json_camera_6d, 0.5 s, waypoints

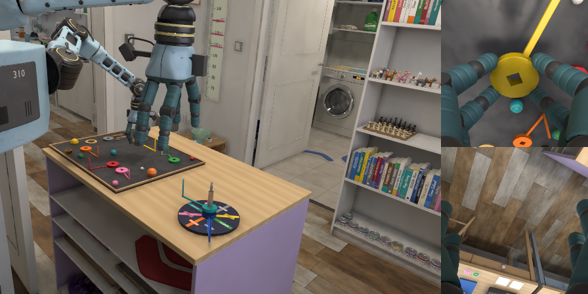R -82 -31 581, -9 93 35, 30 -31 90, 112, tips 19 -66 131, 19 66 131, -19 66 131, -19 -66 131. L -344 -30 1479, -10 93 35, -32 30 -90, 29, tips 19 23 130, 19 -23 130, -19 -22 130, -19 22 130. Base. Camera 1400, 9 -93 -35
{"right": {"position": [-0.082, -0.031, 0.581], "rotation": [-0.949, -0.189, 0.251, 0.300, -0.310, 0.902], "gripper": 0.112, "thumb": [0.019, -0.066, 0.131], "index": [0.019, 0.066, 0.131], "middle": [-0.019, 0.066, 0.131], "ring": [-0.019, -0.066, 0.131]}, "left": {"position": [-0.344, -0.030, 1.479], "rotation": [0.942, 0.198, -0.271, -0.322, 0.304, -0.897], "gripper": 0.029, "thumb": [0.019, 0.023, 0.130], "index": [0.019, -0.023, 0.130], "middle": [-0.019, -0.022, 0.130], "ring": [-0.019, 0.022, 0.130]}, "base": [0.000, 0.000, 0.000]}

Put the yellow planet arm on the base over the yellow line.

{"right": {"position": [-0.087, -0.036, 0.585], "rotation": [-0.950, -0.187, 0.251, 0.300, -0.309, 0.902], "gripper": 0.112, "thumb": [0.019, -0.066, 0.131], "index": [0.019, 0.066, 0.131], "middle": [-0.019, 0.066, 0.131], "ring": [-0.019, -0.066, 0.131]}, "left": {"position": [-0.348, -0.030, 1.483], "rotation": [0.940, 0.196, -0.281, -0.330, 0.305, -0.893], "gripper": 0.015, "thumb": [0.019, 0.014, 0.128], "index": [0.019, -0.008, 0.126], "middle": [-0.019, -0.008, 0.126], "ring": [-0.019, 0.007, 0.126]}, "base": [-0.071, 0.035, -0.001]}
